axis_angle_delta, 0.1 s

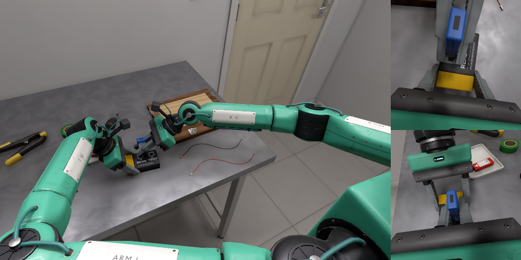R 613 383 69, 3 82 -57, 100 -4 -1, 13. L 599 410 20, -2 -54 -84, -100 3 0, 65. Camera 51 445 707, 65 -30 -70, -37 -93 6

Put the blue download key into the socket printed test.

right position: 0.0 -1.9 -0.1; rotation: -0.03 0.92 0.39 0.2; gripper: 0.0
left position: -0.2 -0.1 -1.1; rotation: 0.86 0.50 -0.04 0.4; gripper: 5.5
